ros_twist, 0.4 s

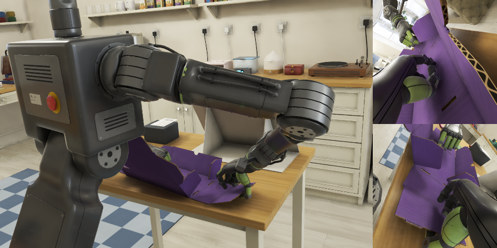R 354 -204 814, 3 13 -99, 10 99 13, 30, tips 16 16 107, 16 78 108, 6 43 75, -10 40 66, -22 39 59. L 349 75 794, 28 -34 -90, 13 94 -32, 0, tips 33 -78 95, 29 -110 121, 5 -40 64, -10 -38 59, -22 -37 54. Base. Camera -434 -757 1335, 71 64 -29, 65 -75 -8

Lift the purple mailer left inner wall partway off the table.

right_twist: {linear: {x: -0.002, y: 0.077, z: 0.148}, angular: {x: 0.09, y: -0.01, z: 0.00}}
right_gripper: {position: 0.030}
right_thumb: {thumb_x: 0.000, thumb_y: 0.000, thumb_z: -0.002}
right_index: {index_x: 0.000, index_y: 0.000, index_z: 0.000}
right_middle: {middle_x: 0.000, middle_y: 0.000, middle_z: 0.000}
right_ring: {ring_x: 0.000, ring_y: 0.000, ring_z: 0.000}
right_little: {little_x: 0.000, little_y: 0.000, little_z: 0.000}
left_twist: {linear: {x: 0.000, y: 0.000, z: 0.000}, angular: {x: 0.00, y: 0.00, z: 0.00}}
left_gripper: {position: 0.000}
left_thumb: {thumb_x: 0.000, thumb_y: 0.000, thumb_z: 0.000}
left_index: {index_x: 0.000, index_y: -0.003, index_z: 0.000}
left_middle: {middle_x: 0.000, middle_y: 0.000, middle_z: 0.000}
left_ring: {ring_x: 0.000, ring_y: 0.000, ring_z: 0.000}
left_little: {little_x: 0.000, little_y: 0.000, little_z: 0.000}
cmd_vel: {linear: {x: 0.000, y: 0.000}, angular: {z: 0.000}}
